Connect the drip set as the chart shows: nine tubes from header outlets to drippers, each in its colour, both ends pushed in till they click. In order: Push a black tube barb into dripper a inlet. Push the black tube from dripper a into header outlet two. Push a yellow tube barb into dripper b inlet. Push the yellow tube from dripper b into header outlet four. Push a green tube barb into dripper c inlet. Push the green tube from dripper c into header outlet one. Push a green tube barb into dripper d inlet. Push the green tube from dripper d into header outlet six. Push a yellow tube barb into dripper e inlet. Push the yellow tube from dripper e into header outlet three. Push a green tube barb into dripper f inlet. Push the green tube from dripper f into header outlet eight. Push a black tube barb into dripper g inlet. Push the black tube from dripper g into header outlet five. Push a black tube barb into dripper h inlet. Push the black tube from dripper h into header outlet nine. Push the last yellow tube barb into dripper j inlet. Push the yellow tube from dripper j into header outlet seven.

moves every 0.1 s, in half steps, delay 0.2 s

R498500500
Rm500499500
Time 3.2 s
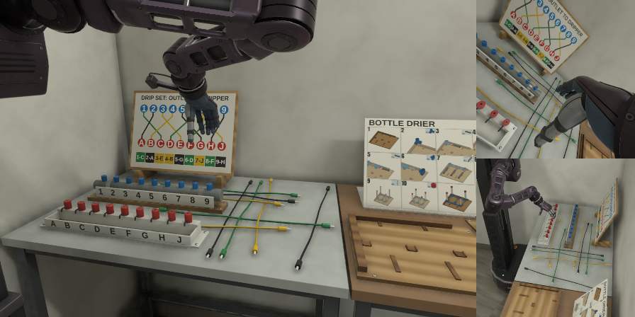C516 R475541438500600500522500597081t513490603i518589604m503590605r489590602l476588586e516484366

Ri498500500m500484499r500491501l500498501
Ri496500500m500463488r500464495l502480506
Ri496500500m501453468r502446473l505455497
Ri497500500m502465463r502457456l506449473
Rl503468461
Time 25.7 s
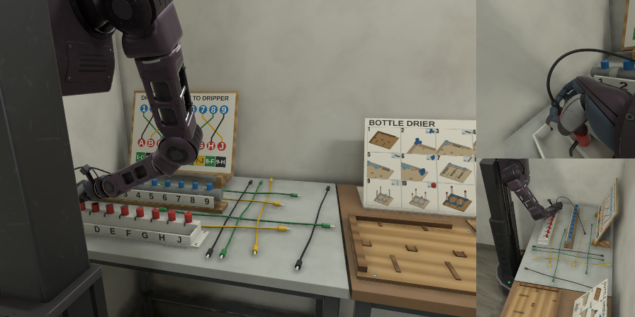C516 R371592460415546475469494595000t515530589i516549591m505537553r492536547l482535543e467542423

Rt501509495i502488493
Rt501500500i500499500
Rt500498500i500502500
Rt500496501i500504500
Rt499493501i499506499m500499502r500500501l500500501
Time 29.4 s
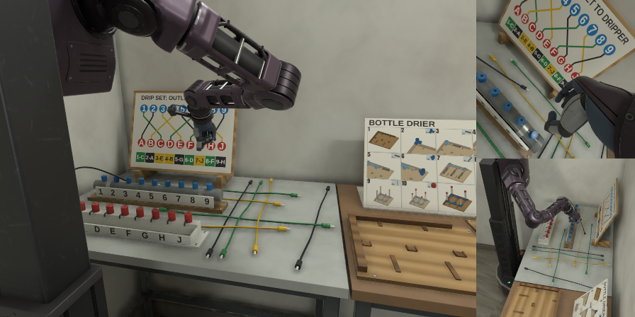C516 R476562488504600496508503600011t514523590i515556592m505536562r492534555l482533550e521510418

R578480531502510468500
R537488516
hold
hold
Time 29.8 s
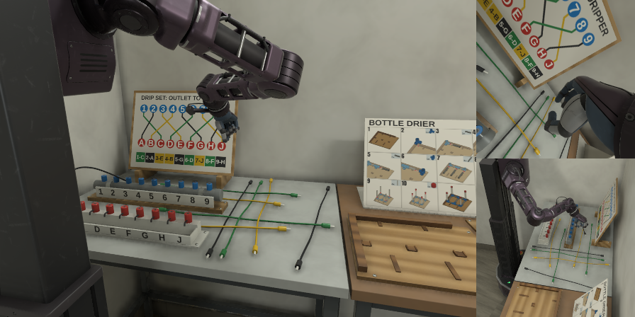C516 R493558494524597496515500599011t514523590i515556592m505536562r492534555l482533550e522505421

hold
hold
B500500501
B500501508
B501503520
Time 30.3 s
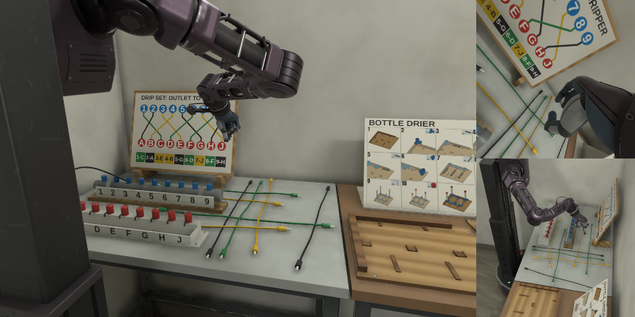C516 R492558494524597497515500599011t514523590i515556592m505536562r492534555l482533550e522506421

B502506536
B503508550
R496500502 B504510561
B504511569
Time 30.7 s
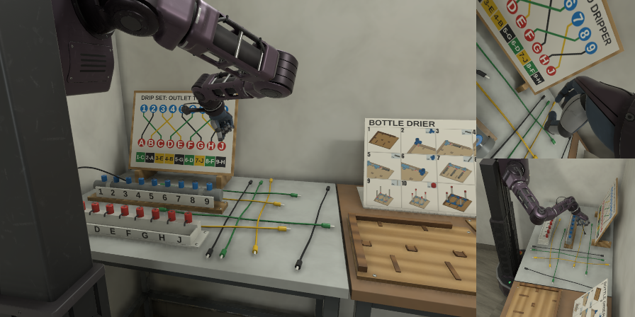C516 R479558501524597499505500600011t514523590i515556592m505536562r492534555l482533550e516506432

B504512574
B504512576
B504511574
B503511569
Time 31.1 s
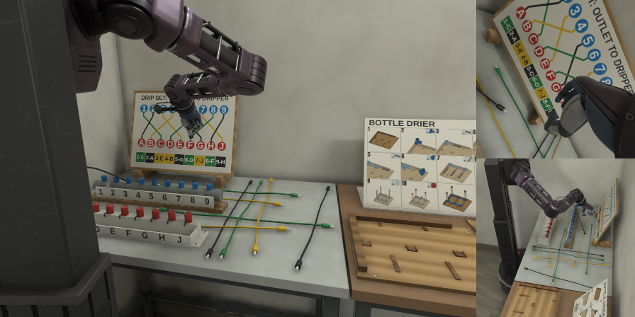C516 R452558513524597503487500599011t514523590i515556592m505536562r492534555l482533550e498506454

B503510561
B503508550
B502505537
B501503522
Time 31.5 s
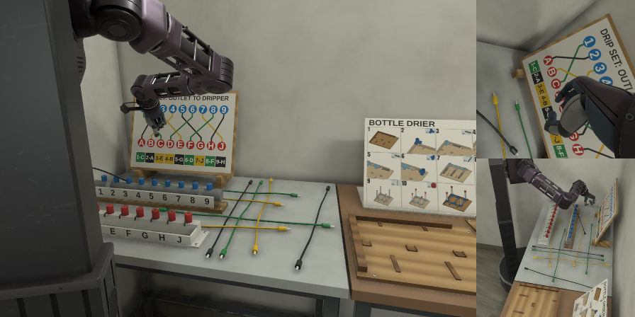C516 R419558520523597508467500594011t514523590i515556592m505536562r492534555l482533550e480506469

hold
hold
hold
hold
